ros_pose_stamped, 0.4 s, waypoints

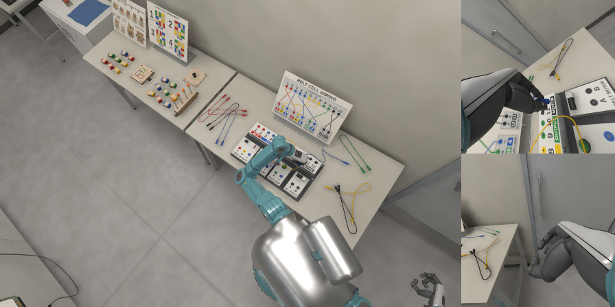R 380 -321 1058, 6 71 -70, 100 -8 0, 9, tips 17 30 106, 18 64 108, 6 44 74. L 361 375 1015, 9 1 -100, -63 77 -5, 0, tips 15 -38 126, 17 -59 127, 6 -45 63. Base. Camera -99 71 2387, 13 39 -91, 80 -58 -13
right_pose: {position: {x: 0.3797, y: -0.3212, z: 1.0584}, orientation: {x: -0.677, y: -0.627, z: -0.284, w: 0.260}}
right_gripper: {position: 0.0091}
right_thumb: {thumb_x: 0.0174, thumb_y: 0.0298, thumb_z: 0.1064}
right_index: {index_x: 0.0176, index_y: 0.0641, index_z: 0.1077}
right_middle: {middle_x: 0.0063, middle_y: 0.0437, middle_z: 0.0744}
left_pose: {position: {x: 0.3608, y: 0.3755, z: 1.0147}, orientation: {x: -0.335, y: 0.941, z: -0.009, w: 0.046}}
left_gripper: {position: 0.0000}
left_thumb: {thumb_x: 0.0146, thumb_y: -0.0375, thumb_z: 0.1256}
left_index: {index_x: 0.0172, index_y: -0.0587, index_z: 0.1267}
left_middle: {middle_x: 0.0061, middle_y: -0.0447, middle_z: 0.0629}
base: {forward: 0.0000, left: 0.0000, turn_left: 0.000}

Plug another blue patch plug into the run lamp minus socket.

right_pose: {position: {x: 0.3797, y: -0.3211, z: 1.0587}, orientation: {x: -0.678, y: -0.627, z: -0.283, w: 0.260}}
right_gripper: {position: 0.0089}
right_thumb: {thumb_x: 0.0174, thumb_y: 0.0302, thumb_z: 0.1060}
right_index: {index_x: 0.0176, index_y: 0.0638, index_z: 0.1071}
right_middle: {middle_x: 0.0055, middle_y: 0.0438, middle_z: 0.0742}
left_pose: {position: {x: 0.2894, y: 0.4036, z: 0.9529}, orientation: {x: -0.274, y: 0.938, z: 0.043, w: 0.206}}
left_thumb: {thumb_x: 0.0187, thumb_y: -0.0565, thumb_z: 0.1186}
left_index: {index_x: 0.0191, index_y: -0.0396, index_z: 0.1196}
left_middle: {middle_x: 0.0061, middle_y: -0.0446, middle_z: 0.0636}
base: {forward: 0.0000, left: 0.0001, turn_left: 0.000}
